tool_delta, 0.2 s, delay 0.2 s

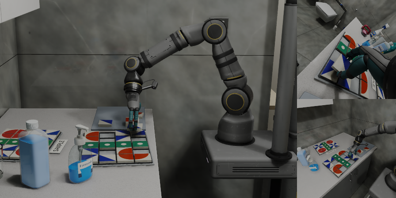R -44 528 1510, 0 100 0, -8 0 -100, 46, tips 13 10 105, 18 68 105, 4 69 105. Base. Camera 1490, 0 27 96, 100 -1 0

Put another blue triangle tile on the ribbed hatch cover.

R517536515499500480485t500511499i500492499m500495499 B500500500
